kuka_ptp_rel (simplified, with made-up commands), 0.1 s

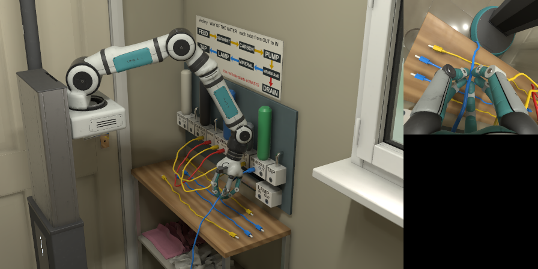R joints 27 66 86 -10 46 -86, 477 -248 929, -33 3 -94, 37 92 -10, 17, tips 0 -17 146, 16 -5 146, 9 13 146, -10 13 146, -16 -5 146. Torso joints 935. Base. Camera -578 -1834 1956, 48 79 -38, 85 -52 -1

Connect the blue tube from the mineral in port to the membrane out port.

PTP_REL {A1 0.07, A2 0.21, A3 -0.07, A4 -0.06, A5 -0.14, A6 -0.01}
GRIP(18.2)
